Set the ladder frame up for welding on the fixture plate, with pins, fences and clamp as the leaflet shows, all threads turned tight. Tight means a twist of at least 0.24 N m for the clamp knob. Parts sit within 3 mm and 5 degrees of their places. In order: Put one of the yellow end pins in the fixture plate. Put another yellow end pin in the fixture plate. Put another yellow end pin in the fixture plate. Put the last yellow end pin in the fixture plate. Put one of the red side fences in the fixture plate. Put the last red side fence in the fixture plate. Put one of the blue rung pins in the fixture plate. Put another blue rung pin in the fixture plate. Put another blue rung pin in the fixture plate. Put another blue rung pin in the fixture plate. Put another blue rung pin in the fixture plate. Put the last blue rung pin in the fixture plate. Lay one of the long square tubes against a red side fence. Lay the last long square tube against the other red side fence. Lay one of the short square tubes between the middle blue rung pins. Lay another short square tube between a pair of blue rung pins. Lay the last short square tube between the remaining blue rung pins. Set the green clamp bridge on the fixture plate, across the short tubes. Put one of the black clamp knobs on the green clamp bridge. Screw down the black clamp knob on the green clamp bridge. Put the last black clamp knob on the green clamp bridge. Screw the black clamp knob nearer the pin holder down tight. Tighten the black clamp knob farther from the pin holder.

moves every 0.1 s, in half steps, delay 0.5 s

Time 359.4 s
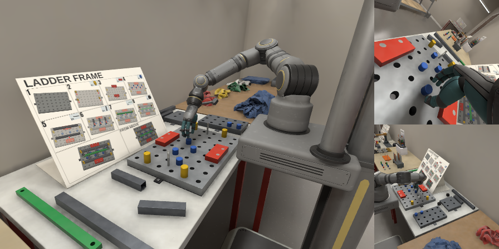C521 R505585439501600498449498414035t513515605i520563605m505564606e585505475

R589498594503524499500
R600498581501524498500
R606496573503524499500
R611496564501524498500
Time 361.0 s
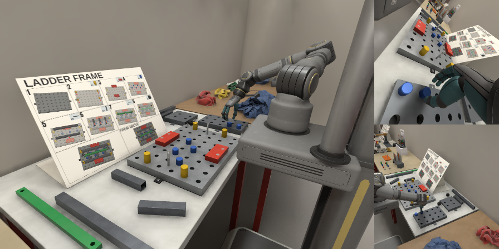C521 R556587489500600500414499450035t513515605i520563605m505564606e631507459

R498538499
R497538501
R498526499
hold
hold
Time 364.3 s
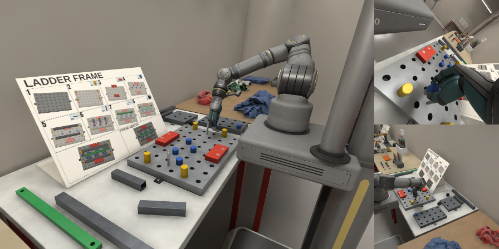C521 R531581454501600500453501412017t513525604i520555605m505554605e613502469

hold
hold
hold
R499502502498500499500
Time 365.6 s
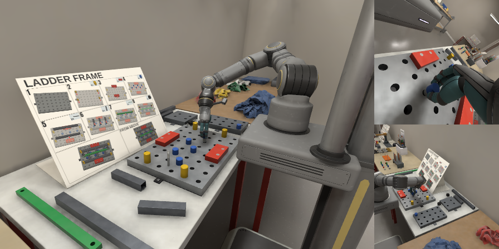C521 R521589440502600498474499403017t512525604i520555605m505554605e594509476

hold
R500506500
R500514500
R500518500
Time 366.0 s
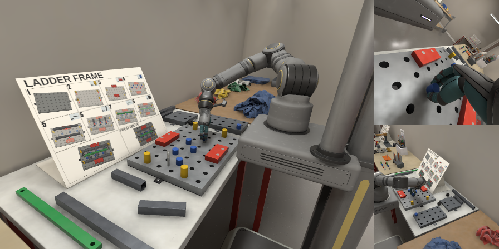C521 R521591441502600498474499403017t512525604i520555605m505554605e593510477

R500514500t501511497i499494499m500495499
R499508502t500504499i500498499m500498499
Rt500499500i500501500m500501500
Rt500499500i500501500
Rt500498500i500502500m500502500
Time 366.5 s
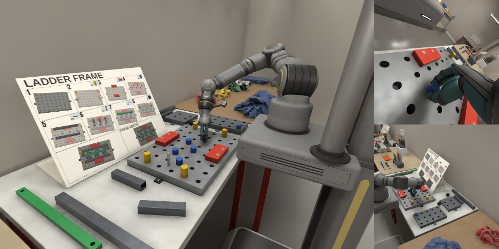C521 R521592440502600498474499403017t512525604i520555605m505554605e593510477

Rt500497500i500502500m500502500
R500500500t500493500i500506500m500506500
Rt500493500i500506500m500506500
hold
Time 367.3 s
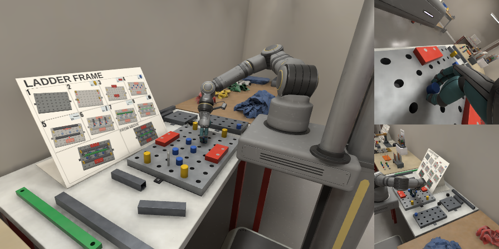C521 R521594441502600498474499403027t512520604i520560605m505560605e592511477

R501448503500502500500
R507428509500506500500
R525434524500516500500
R546456542500524500500
R570480564500534500500
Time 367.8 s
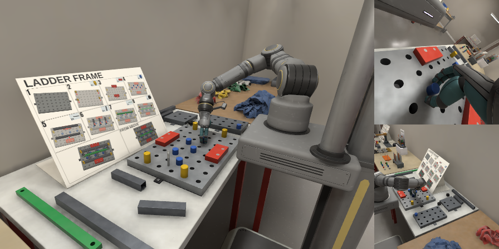C521 R521594441502600498474499403035t513516604i520563605m505563605e592511477

R586494580500540500500e616488457
R596500588500544500500e617492447
R599502589502546501500e607496439
R599504591502546501500
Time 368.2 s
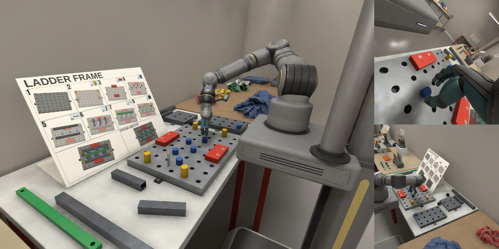C521 R522584442502600499471499404035t513516604i520563605m506563605e597505475

R599504591503544499500
R599504591501544498500
R597504589501544498500
R586512578502540501500
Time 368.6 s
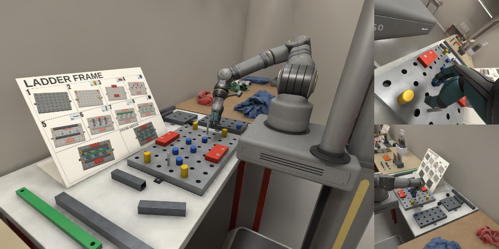C521 R536581454501600498451499413035t513516604i520563605m506563605e616502468

R568518563502536501500
R543526541503526499500
R522528523501516498500
R507522509
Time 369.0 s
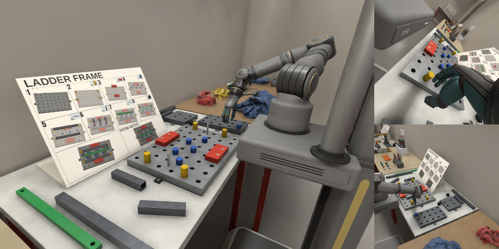C521 R553582470500600499429499430035t513516604i520563605m506563605e631501457

hold
hold
hold
R498512499
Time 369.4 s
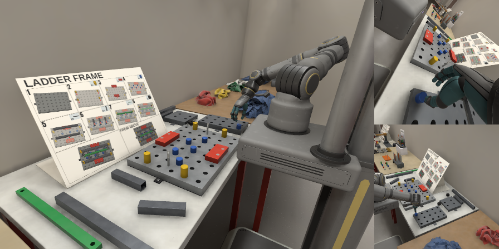C521 R566584482499600500415499447035t513516604i520563605m506563605e638503450

R498526499
R498538499500502500500
R497538501e503524510
R498528499
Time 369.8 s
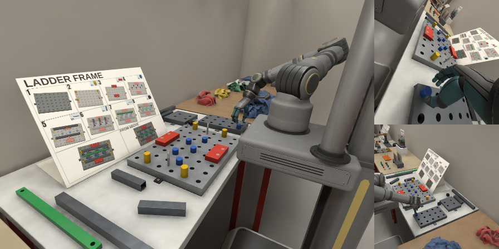C521 R567587483500600500414500450035t513516604i520563605m506563605e638504451

hold
hold
Rt500502500i500498500m500497500
Rt500508500i500492500m500491500
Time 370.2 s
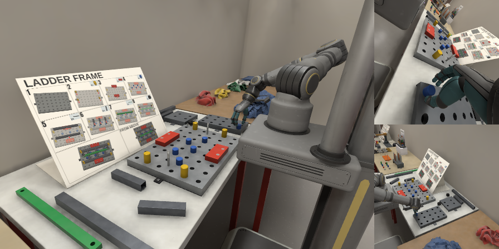C521 R567592483500600500413500450035t513516604i520563605m506563605e638505452

Rt500512500i500488500m500488500
Rt500511500i500488500m500489500
Rt500506500i500495500m500494500
Rt500502499i499499499m499497498
Rt501509497i499497498m499495497
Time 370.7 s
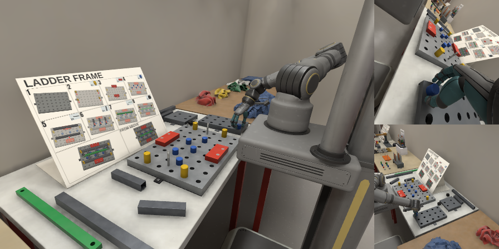C521 R567594483500600500413500450034t513516604i520563605m506563605e638508453

Rt501515495i498494498m499493496
R497498501t502517495i499493498m500492497
R497488501t501516495i499492498m500491497
R497474501
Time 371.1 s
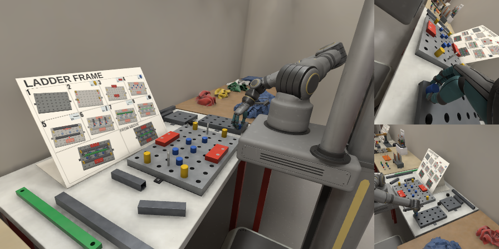C521 R567594483500600500413500450018t513523605i521553606m506554607e638508453

R500454500
R494438498500498500500t500511497i499495499m500493497
R474436497500496500500
R443444492500492500500
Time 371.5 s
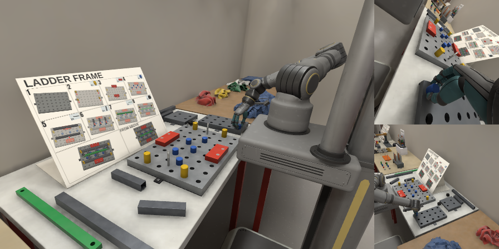C521 R567594483500600500413500450017t513524604i520553605m505553605e638508453

R409464486500490500500t501514496i498494498m499492497
R385484482500486500500t501515495i498493497
R371496481500486500500t501516495m499491496
R368502477500484500500i499493498
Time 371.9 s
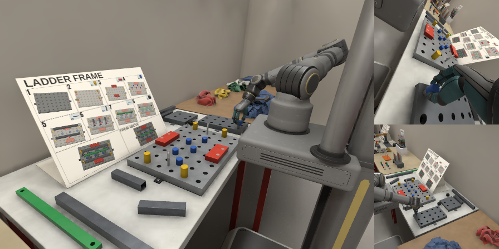C521 R567588483500600500413500450017t513524604i521553605m506553606e638504451

R368502471500484500500e411516568
R373502458500482500500e409514558
R386502439499484502500
R401502421499486502500
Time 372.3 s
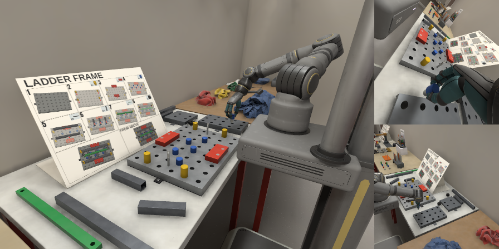C521 R554581481500600500416500445017t513524604i520553605m505553606e632501456

R428510410499488502500
R451518412502488501500
R474526437
R487526465500494500500
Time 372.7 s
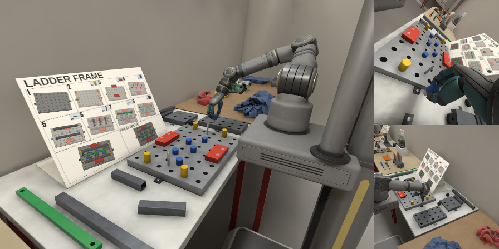C521 R532581476501600500422501437016t513524604i520553605m505553606e616502468

R496520488
hold
hold
hold
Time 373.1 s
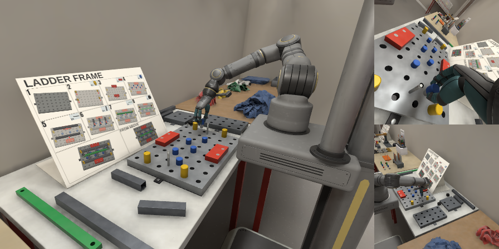C521 R518583462500600500428500431016t513524604i520553605m505553606e604501472

R502504501499500502500
R502508501499500504500
R502516501
R502522501
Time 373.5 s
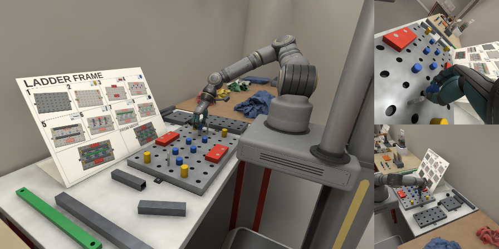C521 R516586457501600500429500429016t513524604i520553605m505553606e601502473

R500522500
R500516500
hold
Rt500515495
hold
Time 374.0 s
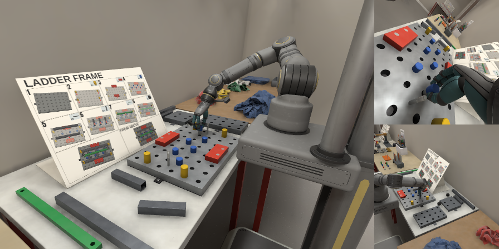C521 R516588457499600499429499429016t513524604i520553605m505553606e602504474

hold
R499506502
R499514502
R499518502
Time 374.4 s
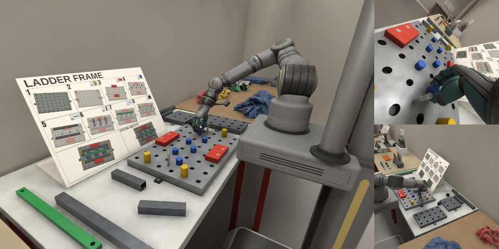C521 R516591457499600499429499429016t513524604i520553605m505553606e601505474

R500516500t500512497i499494498m500493497
Rt500504499i500498499m500498499
Rt500499500i500501500m500501500
Rt500499500i500502500m500501500
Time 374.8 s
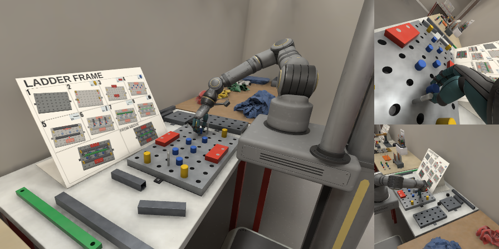C521 R516591457499600499429499429016t513524604i520553605m505553606e601505474

Rt500498500i500502500m500502500
Rt500498500i500502500m500502500
Rt500494500i500507500m500507500
Rt500493500i499508500m500508499
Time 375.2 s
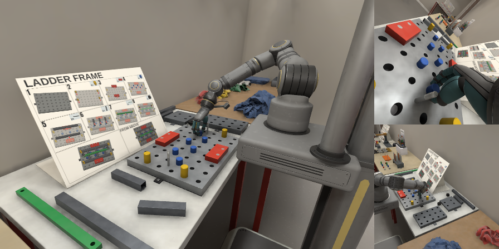C521 R516594457499600499429499429017t513524604i521553605m505554606e600507475

Rt500495500
Rm500503500
R499498502i500501500
R500488500
R500474500
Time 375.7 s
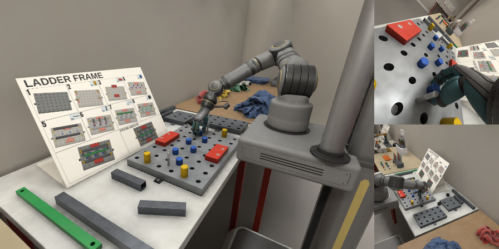C521 R516594457499600499429499429027t513519604i521558605m505559606e600507475

R500448500
R500426500m500499500
R499408502t501505500i500498500m500497499
R500406500t500502500m500498500
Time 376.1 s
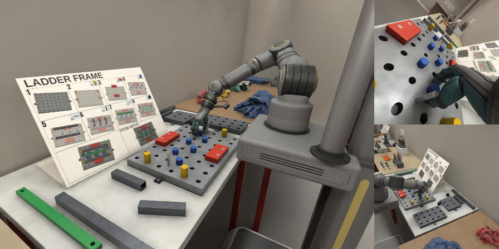C521 R516594457499600499429499429035t512516604i520563605m505564605e600507475

R500422500t500505500i500497500m500497500e521474482
R498446499t500499500i500499500m500500501
R498472499m500501500
Ri500501500m500501500
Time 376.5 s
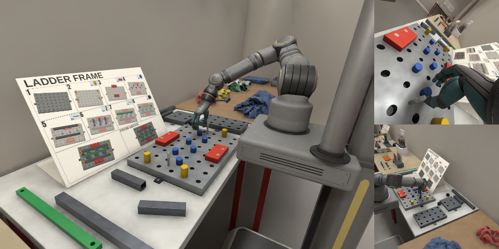C521 R517585457499600500429499429035t512515604i520563605m505563606e602503473

hold
hold
B501499500
B507493500
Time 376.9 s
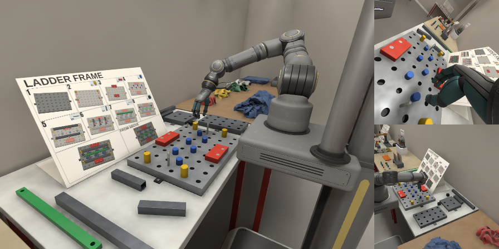C521 R516572457499600500429499429029t513519604i520561605m505561606e606497470

R499500502 B517483500
B526475500
B528473500
B522479500
hold
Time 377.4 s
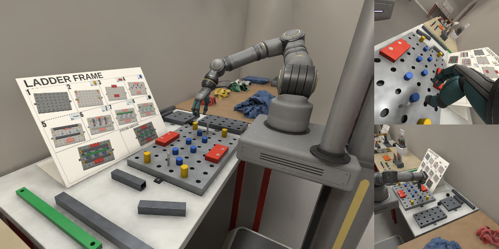C521 R516571457499600499429499429032t513517604i520562605m505562605e606497470

hold
hold
hold
hold
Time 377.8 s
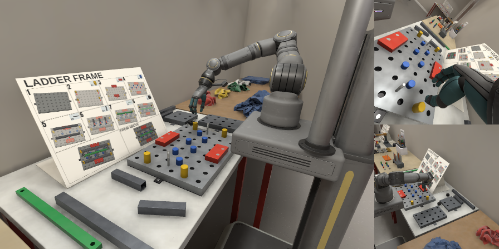C521 R513572469499600499429499429032t513517604i520562605m505562605e602497481

R492502510500504500500
R485504518499510502500
R471508538499520502500
R458512557499530504500
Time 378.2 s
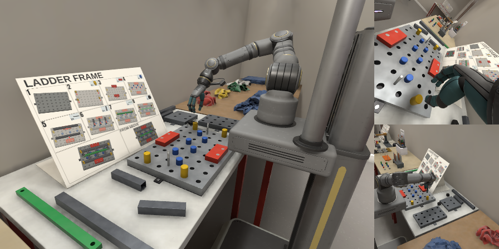C521 R512571472499600499429499429032t513517604i520562605m505562605e601497485

R443516575501538504500
R435520585500544506500
R430520592500548506500
R430520594500550506500
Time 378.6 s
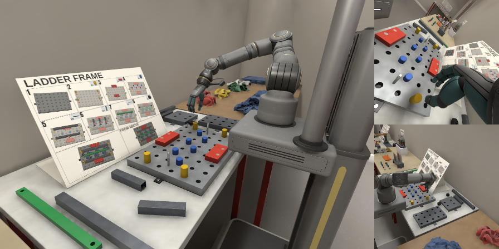C521 R511572473499600499428499431032t513517604i520562605m505562605e601497485

R430520594501550504500
R428520591501548504500
R428520591502548507500
R428520593502548507500
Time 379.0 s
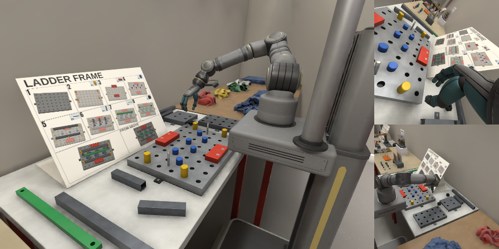C521 R504574483497600499417497444032t513517604i520562605m505562605e596499487

R430520594502550507500
R430520594500550506500
R430520592500550506500
R428520591502548507500
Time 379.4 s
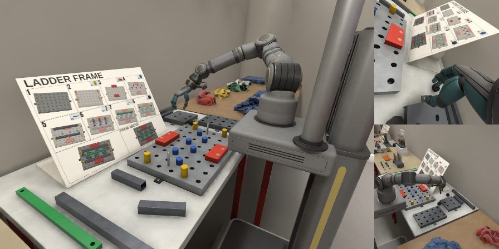C521 R490578500494600500404494473032t513517604i520562605m505562605e586501489

R428520591502550507500
R431522590502548507500
R439524580501546504500
R451530563501540504500
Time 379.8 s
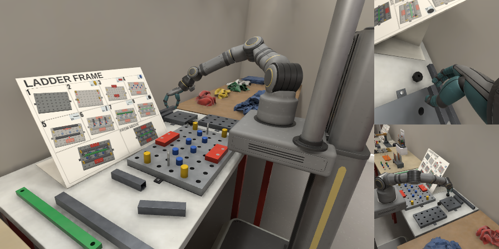C521 R478582516491600502400490501032t513517604i520562605m505562605e573504489

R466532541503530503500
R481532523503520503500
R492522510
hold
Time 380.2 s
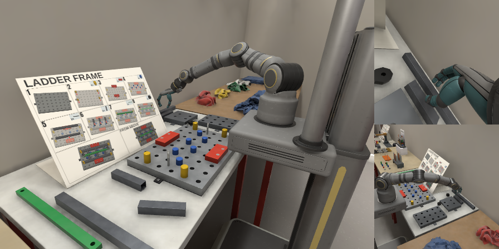C521 R466586532488599504405487530032t513517604i520562605m505562605e558512487

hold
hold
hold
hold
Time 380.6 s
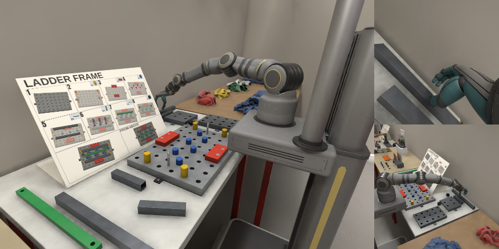C521 R459591541487599506413486547032t513517604i520562605m505562605e547522482

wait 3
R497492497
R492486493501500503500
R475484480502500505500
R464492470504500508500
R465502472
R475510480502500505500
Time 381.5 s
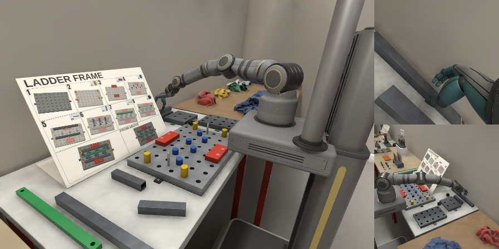C521 R459593541487599507414485549032t513517604i520562605m505562605e546523482

R490512492
hold
hold
hold
